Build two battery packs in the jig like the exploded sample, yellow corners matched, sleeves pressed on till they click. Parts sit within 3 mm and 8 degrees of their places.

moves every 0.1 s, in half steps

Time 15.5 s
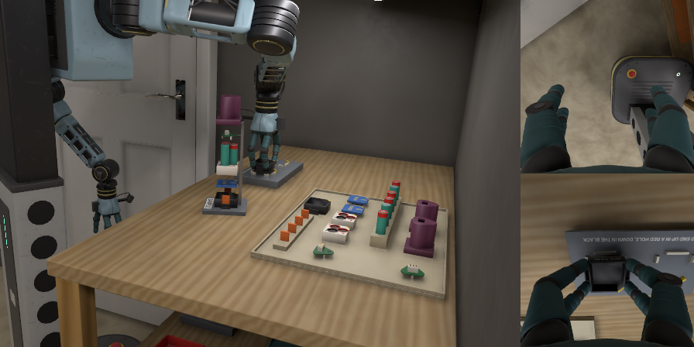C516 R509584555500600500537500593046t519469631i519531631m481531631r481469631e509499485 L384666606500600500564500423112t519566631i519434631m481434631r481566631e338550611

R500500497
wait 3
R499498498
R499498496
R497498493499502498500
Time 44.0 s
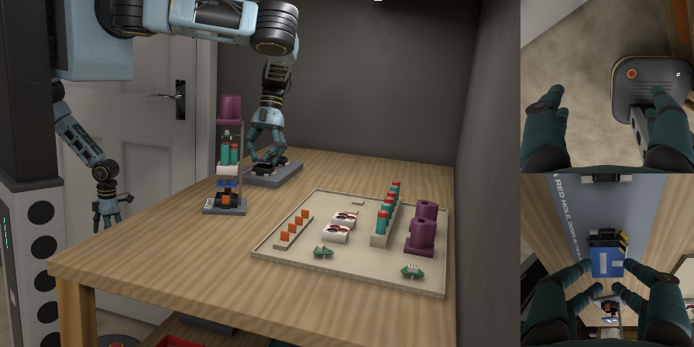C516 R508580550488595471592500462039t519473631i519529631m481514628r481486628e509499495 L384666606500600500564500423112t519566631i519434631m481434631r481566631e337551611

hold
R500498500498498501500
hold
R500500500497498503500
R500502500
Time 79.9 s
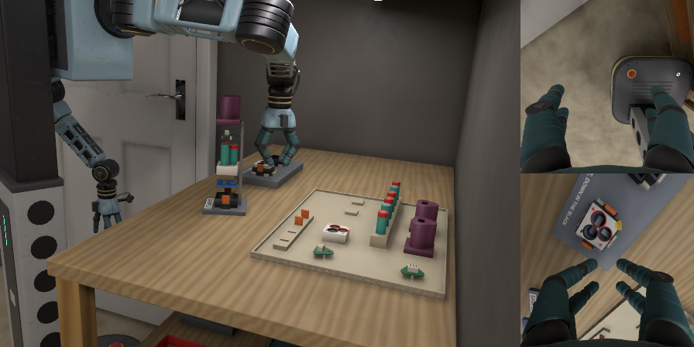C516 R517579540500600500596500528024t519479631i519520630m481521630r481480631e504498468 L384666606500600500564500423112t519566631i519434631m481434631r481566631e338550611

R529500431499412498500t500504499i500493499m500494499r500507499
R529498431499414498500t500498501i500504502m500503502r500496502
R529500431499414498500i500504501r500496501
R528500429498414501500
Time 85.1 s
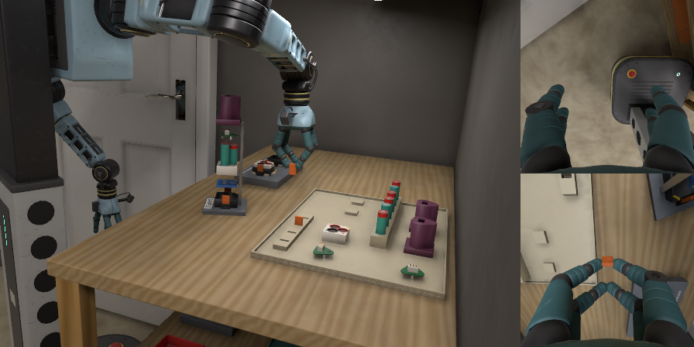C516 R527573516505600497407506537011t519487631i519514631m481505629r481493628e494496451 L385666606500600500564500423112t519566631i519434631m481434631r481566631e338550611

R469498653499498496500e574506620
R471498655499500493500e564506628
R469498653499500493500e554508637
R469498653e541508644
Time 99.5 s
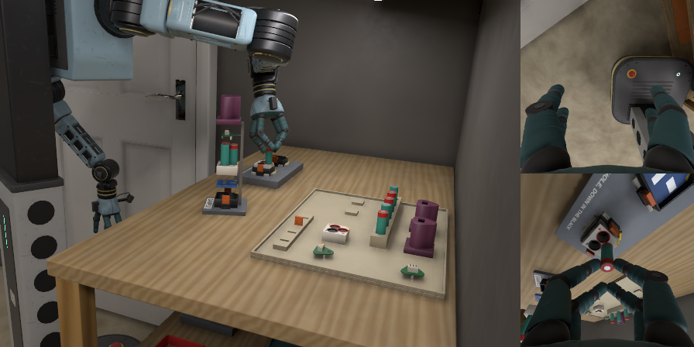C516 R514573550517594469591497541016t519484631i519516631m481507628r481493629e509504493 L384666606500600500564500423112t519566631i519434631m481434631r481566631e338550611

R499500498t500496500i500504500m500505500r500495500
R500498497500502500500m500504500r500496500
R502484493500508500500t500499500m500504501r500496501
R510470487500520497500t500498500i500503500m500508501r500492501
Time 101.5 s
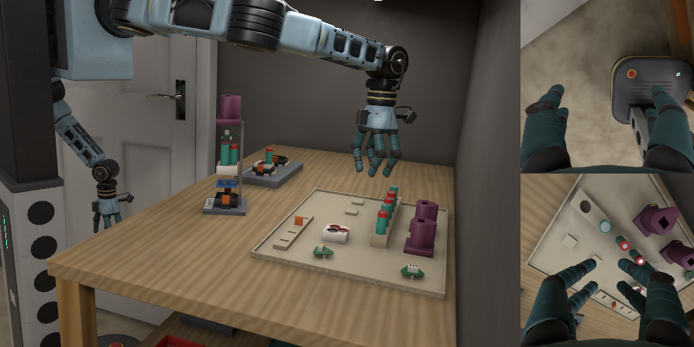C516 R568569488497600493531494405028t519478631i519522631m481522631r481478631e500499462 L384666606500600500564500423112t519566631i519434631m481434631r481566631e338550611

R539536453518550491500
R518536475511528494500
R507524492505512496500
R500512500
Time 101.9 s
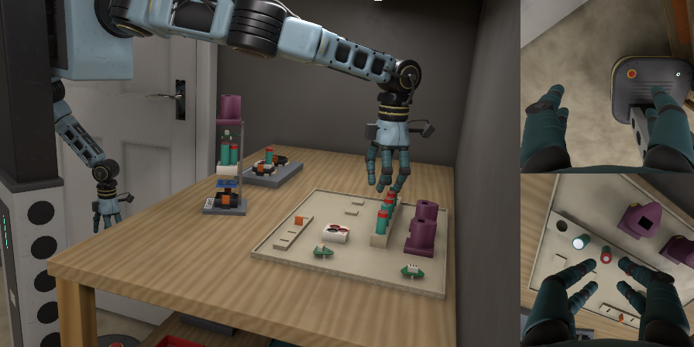C516 R572574483499600500514500401028t519478631i519522631m481522631r481478631e501501462 L384666606500600500564500423112t519566631i519434631m481434631r481566631e338550611

hold
hold
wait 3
R496498501
R494496502
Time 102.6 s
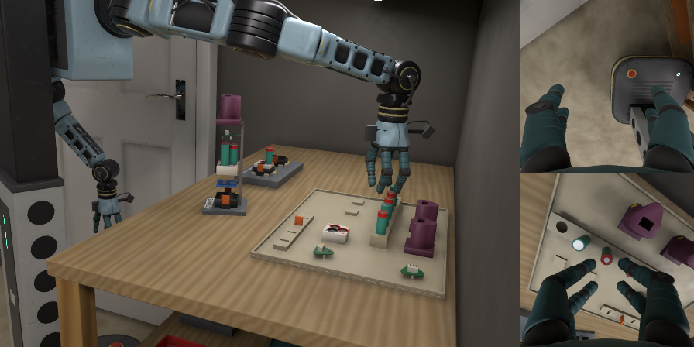C516 R572575483500600500513500401028t519478631i519522631m481522631r481478631e501501462 L384666606500600500564500423112t519566631i519434631m481434631r481566631e338550611

hold
hold
hold
R498504501
R500512500500498500500
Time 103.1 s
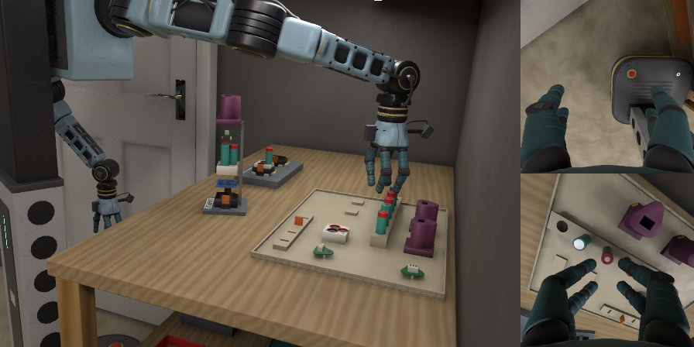C516 R572575483500600500513500401028t519478631i519522631m481522631r481478631e500501462 L384666606500600500564500423112t519566631i519434631m481434631r481566631e338550611

R500520500
R499522498
R497518500
R497512500t500505500i500495500m500495500r500505500e505500506
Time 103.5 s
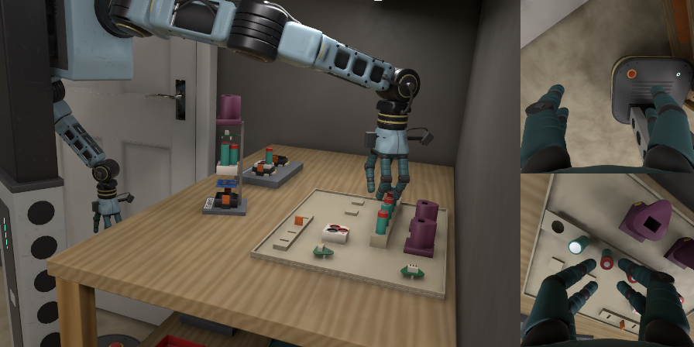C516 R572579483500600500514500401028t519478631i519522631m481522631r481478631e501502464 L385666606500600500564500423112t519566631i519434631m481434631r481566631e338550611

R497506500t500509500e504496505
R497504500t500504500i500495500m500495500
Rt500504500i500495500m500495500r500505500
Rt500503500i500495500m500495500r500505500
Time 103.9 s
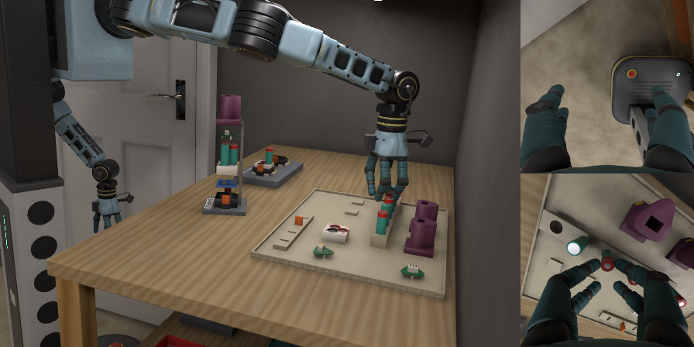C516 R572580483500600500514500401016t519484631i519517631m481516631r481484631e501502464 L384666606500600500564500423112t519566631i519434631m481434631r481566631e338551611

Rt500501500i500499500m500499500r500501500
R498494501t500504499i500493498m500494498r500505498
R497480500t500507496i500487494m500489495r500511495
R497458503500498500500t500510496i500484493m500486494r500514494
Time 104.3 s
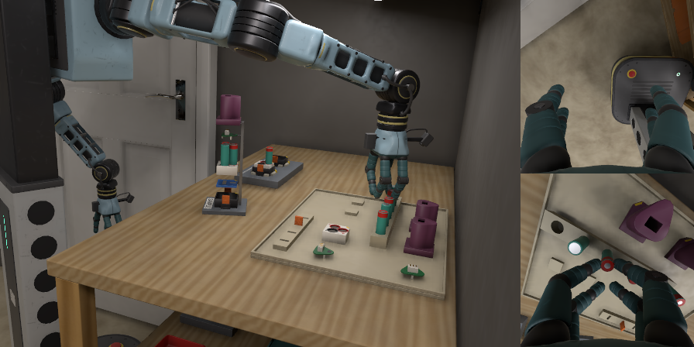C516 R572579483500600500514500401014t519485631i519515631m481510629r481489629e501501464 L384666606500600500564500423112t519566631i519434631m481434631r481566631e338551611

R493422503500486500500m500490495r500510495
R488392510500472500500t500511497i500484494m500493497r500507497
R470378529500456500500
R449382551500444500500t500510496
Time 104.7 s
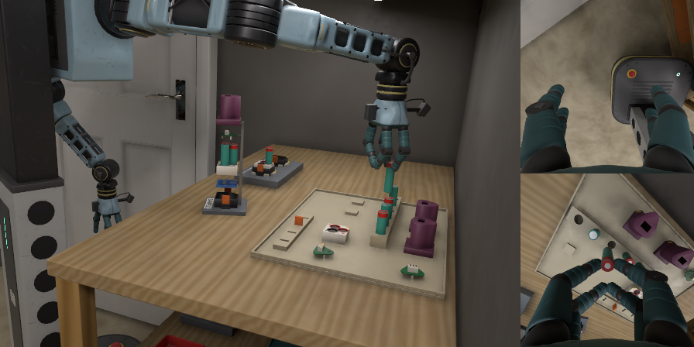C516 R570562486500600500531500405012t519486631i519515631m481506628r481494627e499497459 L384666606500600500564500423112t519566631i519434631m481434631r481566631e338551611

R423406580500436500500
R405436599500434500500
R392464615498432501500
R388484619500434503500
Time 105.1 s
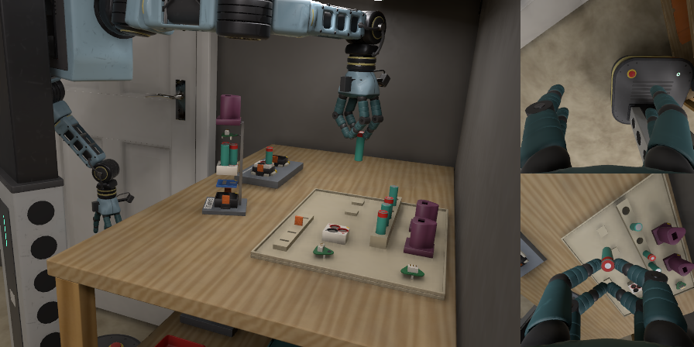C516 R555552503501600499563499423012t519487630i519515631m481506628r481494627e496494454 L384666606500600500564500423112t519566631i519434631m481434631r481566631e338551611

R383494623500432503500
R383498623501432502500
R381500624501432502500e522502531
R383500623500432503500e528500541
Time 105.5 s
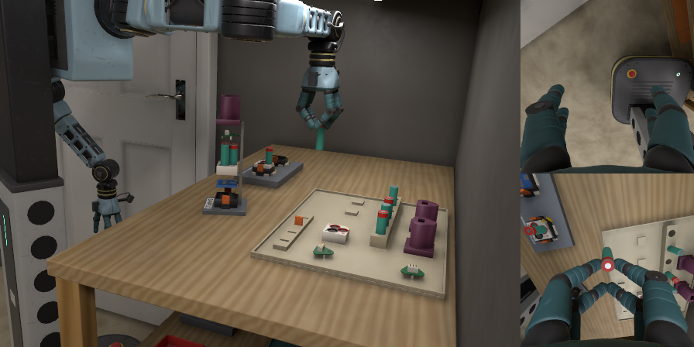C516 R537551523501600499588499452012t519487630i519515631m481506628r481494627e497495456 L384666606500600500564500423112t519566631i519434631m481434631r481566631e338551611

R383500623500432503500
R385500621500432503500
R388500616501434502500
R398504606503434503500
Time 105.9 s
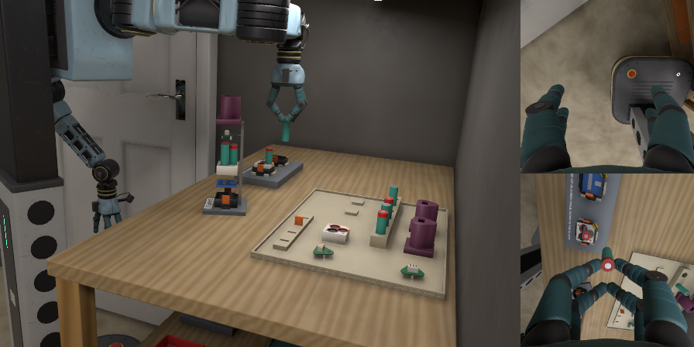C516 R519551543501600499599499489012t519487630i519515631m481506628r481494627e503496467 L384666606500600500564500423112t519566631i519434631m481434631r481566631e338550611

R417518585503442503500
R438536560501450502500
R464560534501468502500e509514534
R481576515
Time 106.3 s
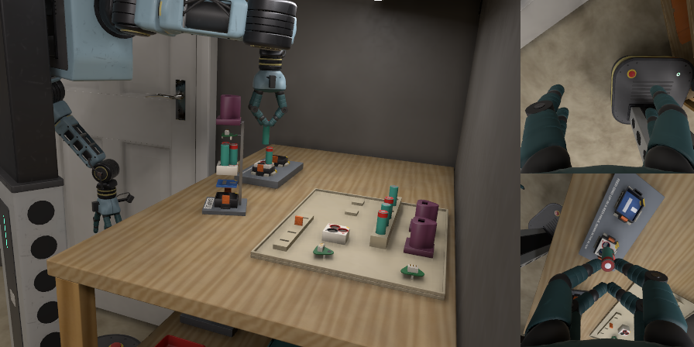C516 R510558553500600499599500515012t519487630i519515631m481506628r481494627e507498477 L384666607500600500564500423112t519566631i519434631m481434631r481566631e338550611

R493574503
R497558500
R499534498
hold
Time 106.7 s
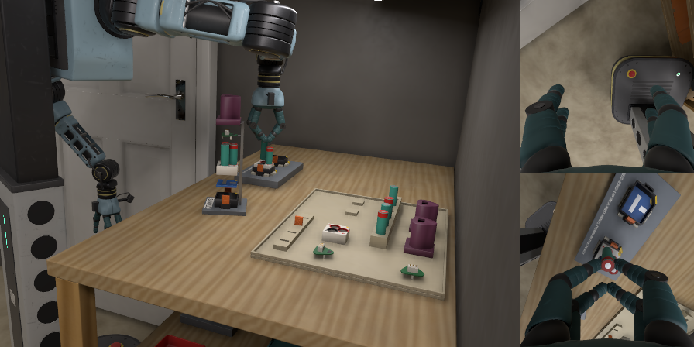C516 R510568553500600500599500516012t519487630i519515631m481506628r481494627e507501478 L384666606500600500564500423112t519566631i519434631m481434631r481566631e338550611

hold
hold
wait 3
R499498498t500509497i500483493
R500498497
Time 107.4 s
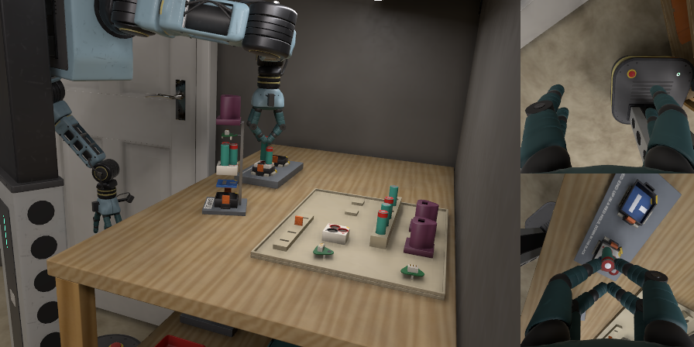C516 R510568553500600500599500516012t519486630i519515631m481506628r481494627e507501478 L384666606500600500564500423112t519566631i519434631m481434631r481566631e338550611

hold
hold
hold
R497500497
R498500494
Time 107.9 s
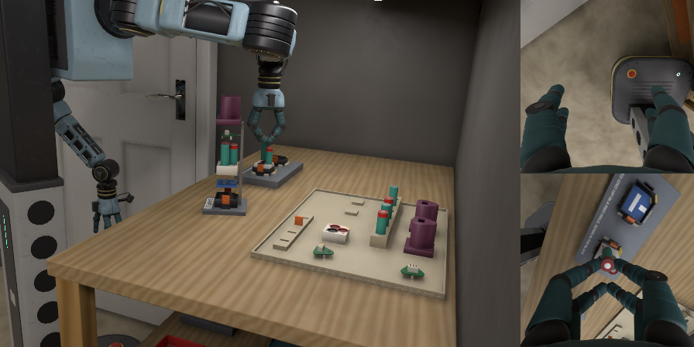C516 R510568553500600500599500516012t519486631i519515631m481506628r481494627e507501478 L384666606500600500564500423112t519566631i519434631m481434631r481566631e338550611

R498500491500498497500
R497502493
R497504497
R497508500500500500500
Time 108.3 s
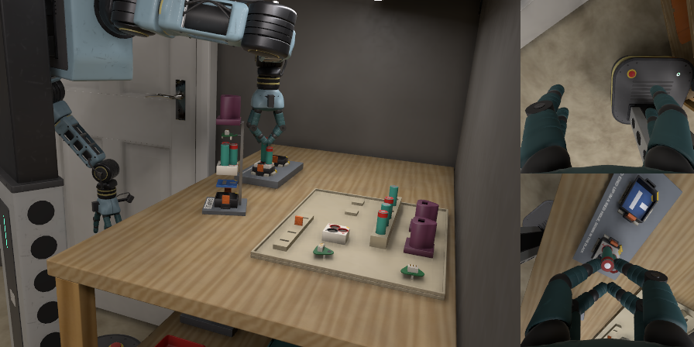C516 R510568552501600500599499517012t519486631i519515631m481506628r481494627e507501477 L384666606500600500564500423112t519566631i519434631m481434631r481566631e338550611

R497510500
R497510500
R499510498
R499510498
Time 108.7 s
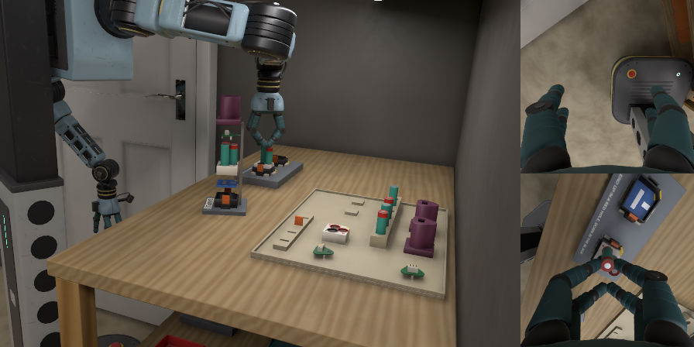C516 R510570552501600500599499517012t519486631i519515631m481506628r481494627e507502477 L384666606500600500564500423112t519566631i519434631m481434631r481566631e338550611

R499510498
R499510498
R499512498
R497512500
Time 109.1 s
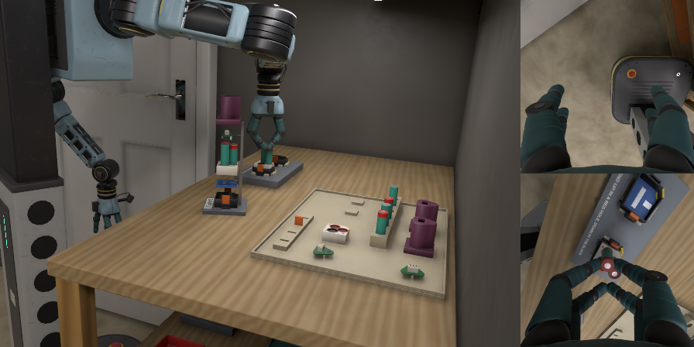C516 R510572552501600500599499517012t519486631i519515631m481506628r481494627e506502477 L384666606500600500564500423112t519566631i519434631m481434631r481566631e338550611

R497512500
hold
hold
hold
hold
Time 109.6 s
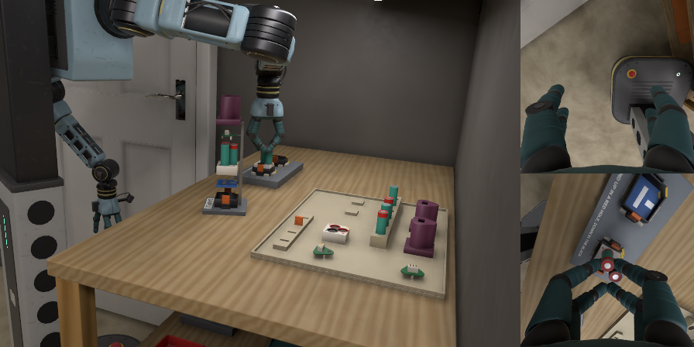C516 R510574552501600500599499517012t519486631i519515631m481506628r481494627e506503478 L384666606500600500564500423112t519566631i519434631m481434631r481566631e338550611

R499500498t500505499i500491497m500497499r500503499
Rt501500500i500500501m500501500r500500501
Rt500498500i500502500m500502500r500498500
R499500498t500496500i500504500m500504500r500496500
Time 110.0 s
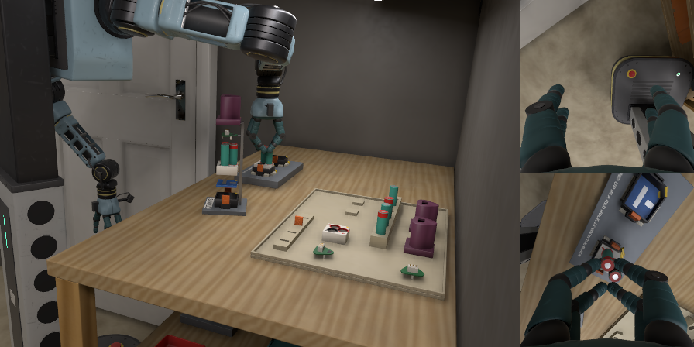C516 R510574552501600500599499517016t519484631i519517632m481508628r481492628e506503477 L384666606500600500564500423112t519566631i519434631m481434631r481566631e338550611

Rt500496500i500504499m500504500r500496500
R499498498
R501484494500496500500i500501500m500507502r500494502
R507470487500488500500t500497500i500502500m500509502r500491502
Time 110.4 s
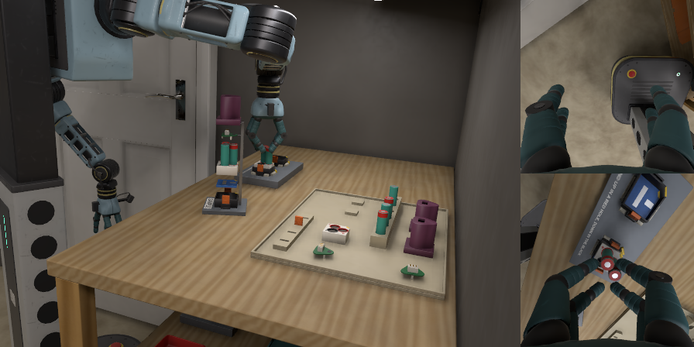C516 R510573552501600500598499518023t519481631i519520631m481513629r481487629e506503477 L384666606500600500564500423112t519566631i519434631m481434631r481566631e338550611

R525466461500476500500i500502500m500509502r500491502
R545472435500464500500m500507502r500493502
R566484406500456500500
R579492388500454500500r500497501
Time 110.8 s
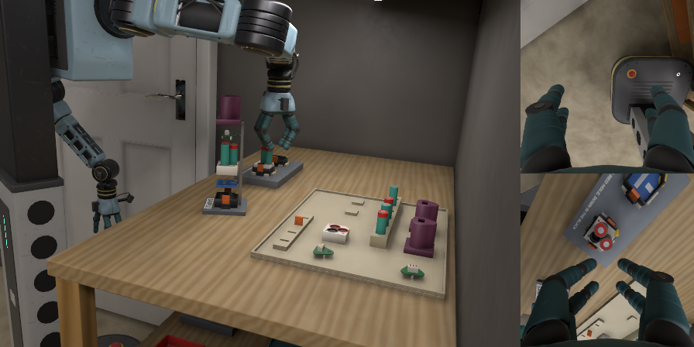C516 R516569543501600501594499534027t519478631i519522631m481521631r481480631e504500469 L384666607500600500564500423112t519566631i519434631m481434631r481566631e338550611

R587498376500454500500
R589498372499454498500m500501500
R591498370497452500500
R591498370497452500500
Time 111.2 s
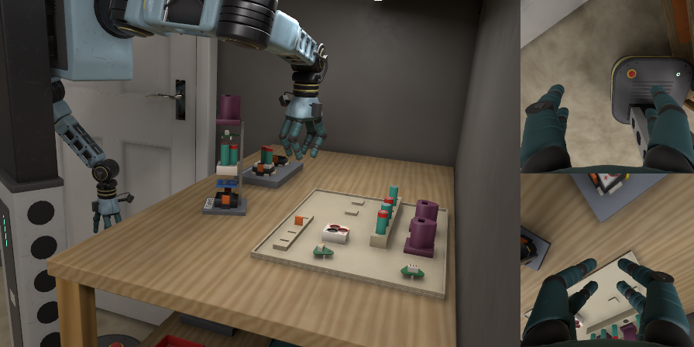C516 R533569520500600501580500560027t519478631i519522631m481522631r481478631e497497455 L384666606500600500564500423112t519566631i519434631m481434631r481566631e338550611

R589498372499452498500
R589500372499452498500
R589498372499452498500
R589498372499452498500
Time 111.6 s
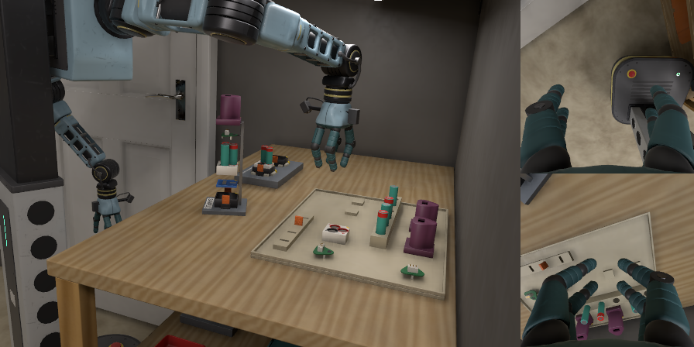C516 R548569498500600501560499580027t519478631i519522631m481522631r481478631e492495449 L384666606500600500564500423112t519566631i519434631m481434631r481566631e338550611

R589498372499452498500
R589500372499452498500
R589500374499452498500
R584502381499452498500
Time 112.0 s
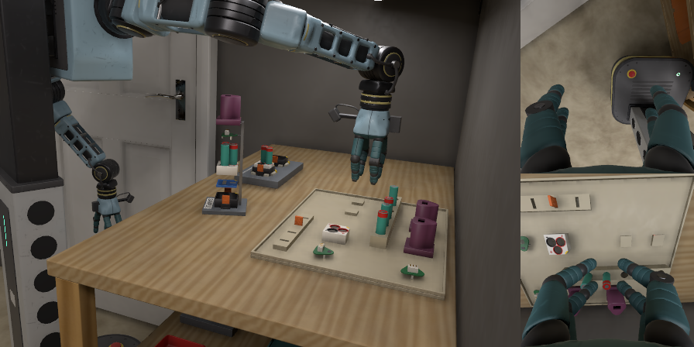C516 R563569476499600501537499593027t519478631i519522631m481522631r481478631e492496450 L384666606500600500564500423112t519566631i519434631m481434631r481566631e338550611

R574510397497454497500
R559522417497456497500e535516546
R537530447497466497500
R519530472
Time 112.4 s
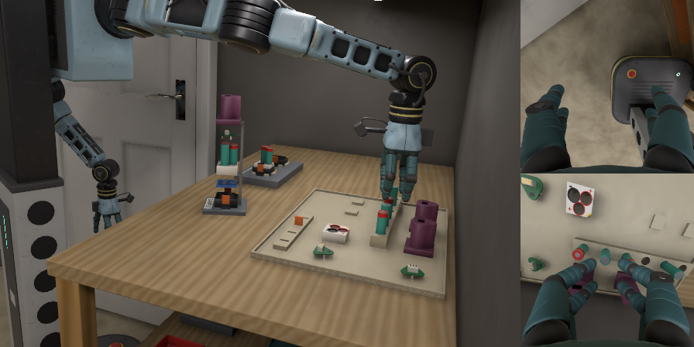C516 R571572463499600501516499599027t519478631i519522631m481522631r481478631e498498457 L385666606500600500564500423112t519566631i519434631m481434631r481566631e338551611

R507520492
hold
hold
R497500500
hold
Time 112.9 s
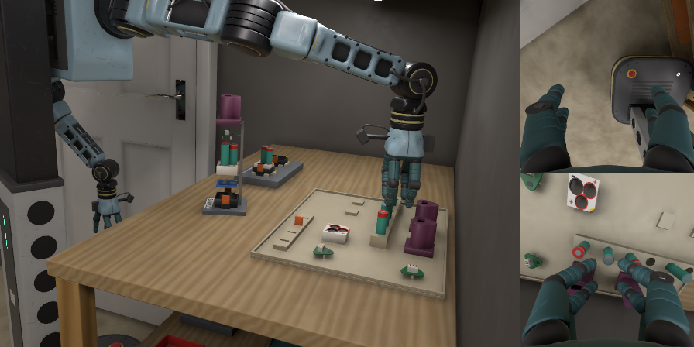C516 R573575462500600500513500599027t519478631i519522631m481522631r481478631e499499459 L384666606500600500564500423112t519566631i519434631m481434631r481566631e338551611

hold
R498504501498500501500
R500512503
R499518506
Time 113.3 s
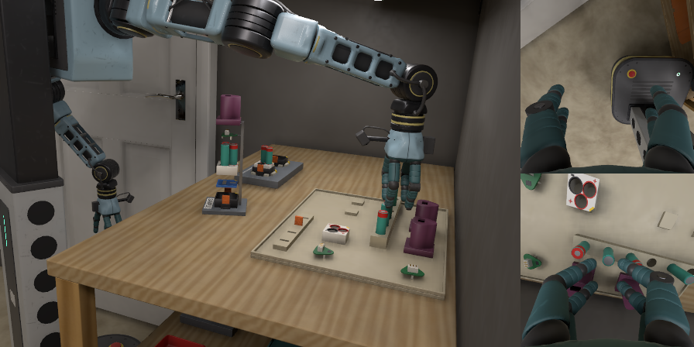C516 R573576462500600500512500599027t519478631i519522631m481522631r481478631e499500460 L384666606500600500564500423112t519566631i519434631m481434631r481566631e338551611

R498522504
R498518501
R497512500t500505500i500495500m500495500r500506500
R497506500
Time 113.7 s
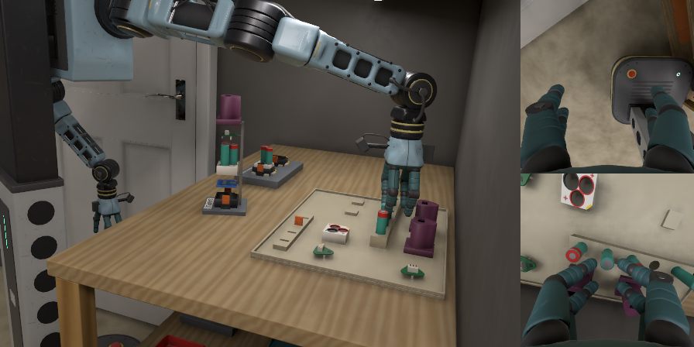C516 R573580463499600500512500599023t519481631i519520631m481520631r481480631e500501461 L385666606500600500564500423112t519566631i519434631m481434631r481566631e338551611

R497504500t500505500i500495500m500495500r500506500
Rt500505500i500495500m500495500r500506500
Rt500504500i500495500m500495500
Rt500502499i500496499m500496499r500504498
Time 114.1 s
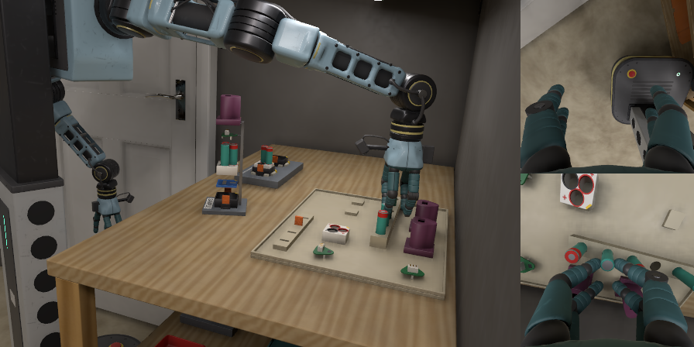C516 R573580463500600500513500599015t519485631i519516631m481515631r481486631e500502462 L384666606500600500564500423112t519566631i519434631m481434631r481566631e338551611

R496494501t500506497i500490496m500492496r500509496
R497480500t500510495i500485493m500487494r500514493
R496460501500498500500i500485493m500488494
R492436506500494500500t500510496i500484493m500491496r500509496
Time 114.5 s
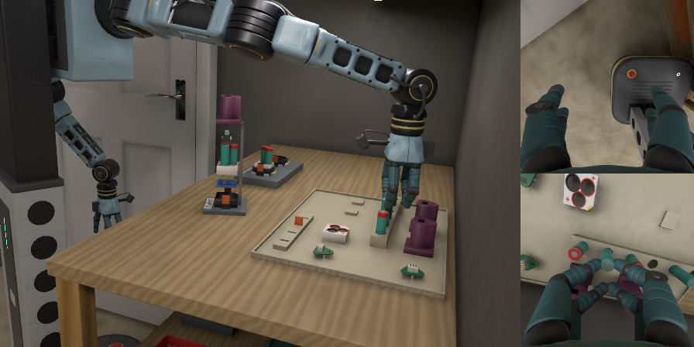C516 R573578463499600500512500599013t519486630i519515631m481507628r481495627e500501461 L385666606500600500564500423112t519566631i519434631m481434631r481566631e338551611

R484418518500488500500m500493497r500507497
R465418546500482500500
R445430575500476500500
R427454600500472500500
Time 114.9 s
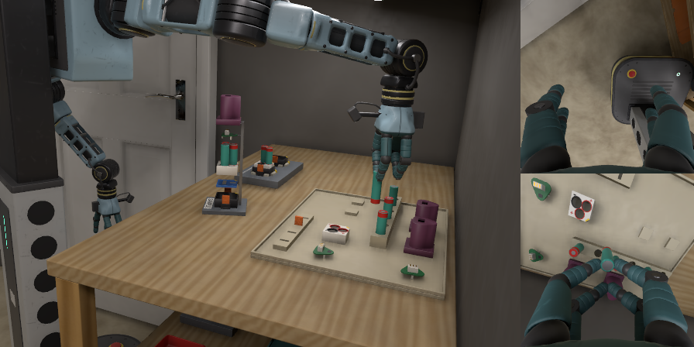C516 R569565469500600499503501600012t519486630i519515630m481507628r481495627e495496453 L384666606500600500564500423112t519566631i519434631m481434631r481566631e338551611

R415472617500470500500
R408488625501470502500
R405494631501470502500
R403498632501470502500
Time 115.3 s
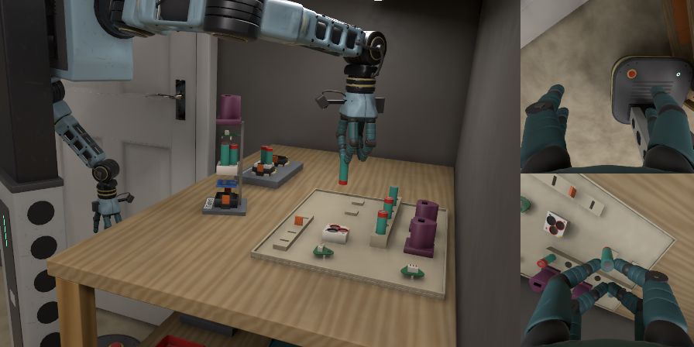C516 R554562492501600499484501599012t519486630i519515630m481507628r481495627e491494449 L384666606500600500564500423112t519566631i519434631m481434631r481566631e338551611

R403498632501470502500
R405500631501470502500
R405500631503472503500
R405500631503472503500e534506542
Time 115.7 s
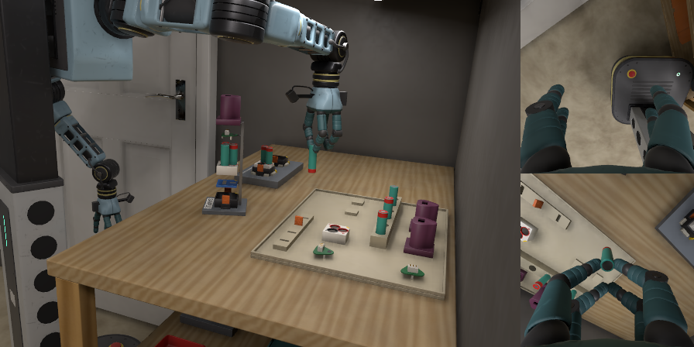C516 R539562513501600499468501595012t519486630i519515630m481507628r481495627e494495452 L384666606500600500564500423112t519566631i519434631m481434631r481566631e338551611

R403500632503470503500e540506555
R405500631501470502500e541506564
R405500628501470502500e543510576
R407498627501470502500e543512589
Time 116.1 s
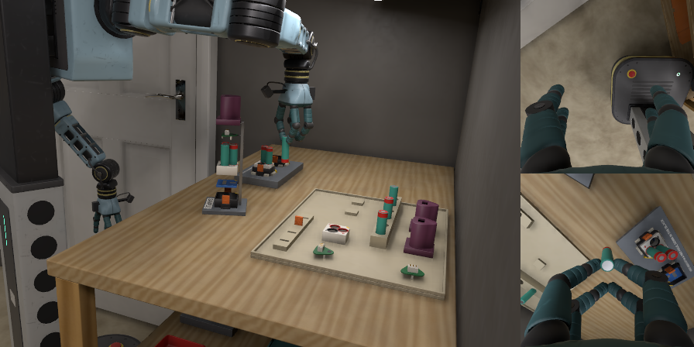C516 R524562535500600499453501588012t519486630i519515630m481507628r481495627e501497462 L384666606500600500564500423112t519566631i519434631m481434631r481566631e338550611

R410500621501470502500e540510594
R420510605501470502500e532512587
R437520584500472500500e523516576
R459528554
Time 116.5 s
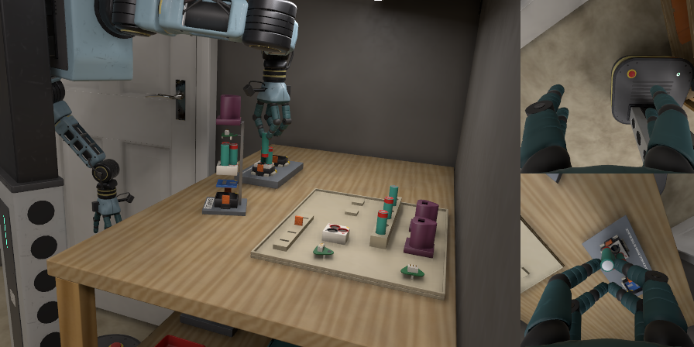C516 R512564553500600499439501579012t519486630i519515630m481507628r481495627e507499476 L384666607500600500564500423112t519566631i519434631m481434631r481566631e338550611

R477530526503490500500
R491522508503496500500
hold
hold
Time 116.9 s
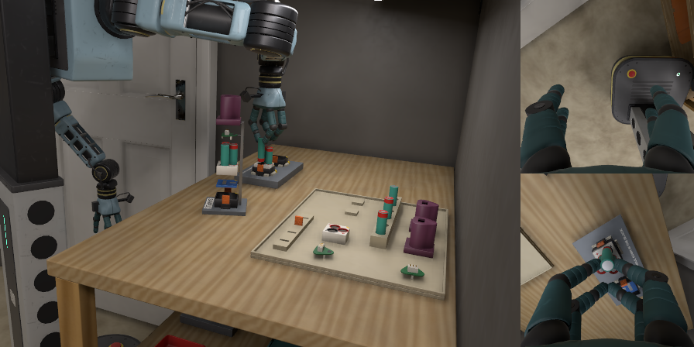C516 R511568555500600500436500577012t519486630i519515630m481507628r481495627e507501480 L384666606500600500564500423112t519566631i519434631m481434631r481566631e338550611

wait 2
R500500500
R501502502503500503500
R503504503
R501504502
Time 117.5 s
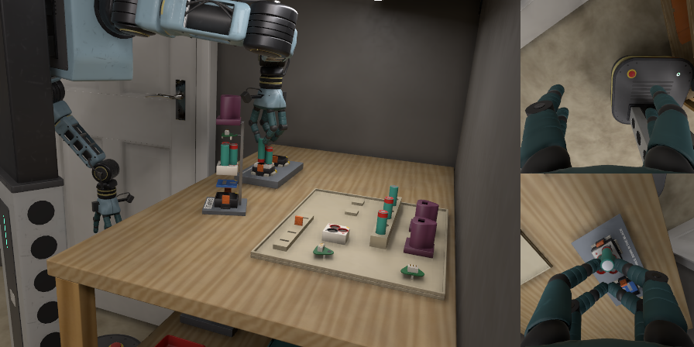C516 R511568555499600501436499577012t519486630i519515630m481507628r481495627e507501479 L384666606500600500564500423112t519566631i519434631m481434631r481566631e338550611

R500506500
R499508498
R499510498
R499510498
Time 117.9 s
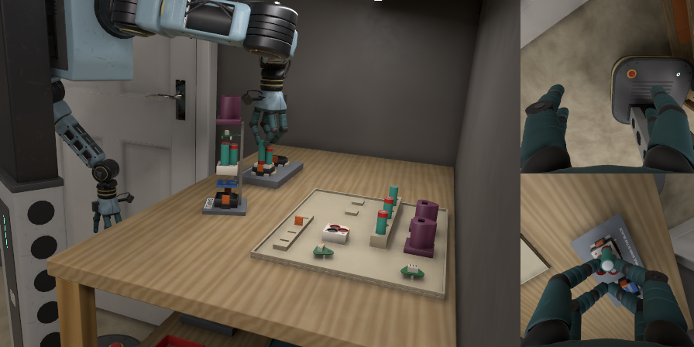C516 R511570555499600501436499577012t519486630i519515630m481507628r481495627e507501480 L384666606500600500564500423112t519566631i519434631m481434631r481566631e338550611

R499510498
R499510498
R497512500
R497512500
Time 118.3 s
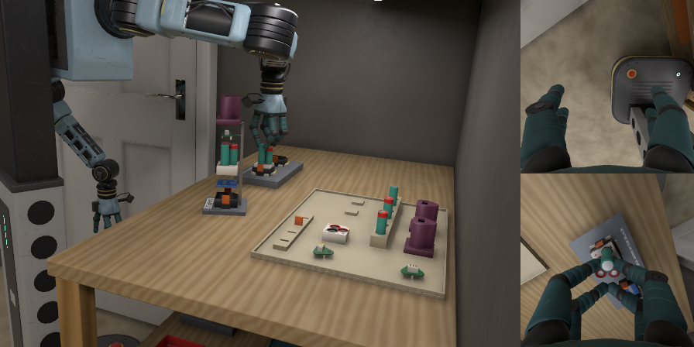C516 R511572555499600501436499577012t519486630i519515630m481507628r481495627e507502480 L384666606500600500564500423112t519566631i519434631m481434631r481566631e338550611

R499512498
R499510498
R499508498
hold
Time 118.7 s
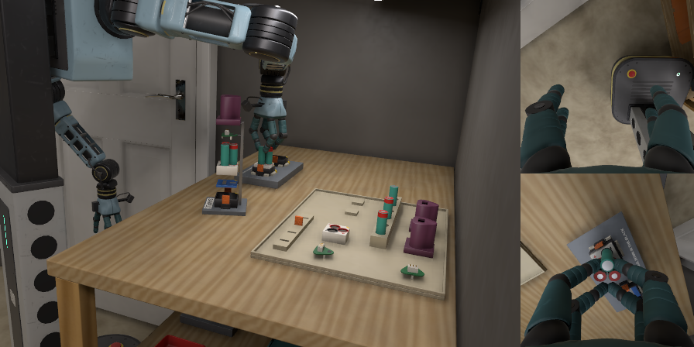C516 R511574555499600501436499577012t519486630i519515630m481507628r481495627e507503480 L384666606500600500564500423112t519566631i519434631m481434631r481566631e338550611

hold
hold
R499500498t500507498i500487495m500495498r500505498
Rt500502499i500496498m500498499r500502499
R499502498t500499500i500501500m500501500r500499500
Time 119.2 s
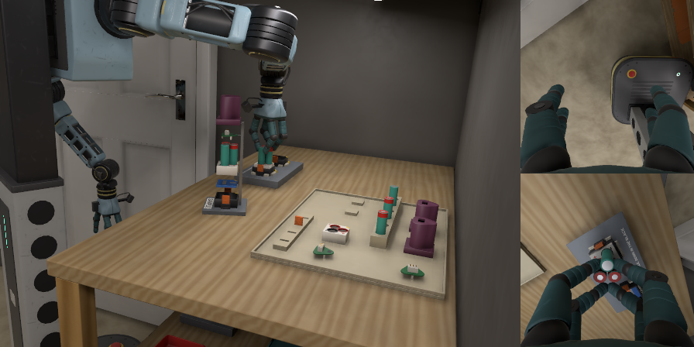C516 R511574555499600501436499577013t519485630i519515631m481507628r481495628e507503480 L384666606500600500564500423112t519566631i519434631m481434631r481566631e338550611

Rt500497500i500503500m500503500r500497500
Rt500496500i500504500m500504500r500496500
R497496497t500497500
R499482496t500499500i500501500m500505501r500493501
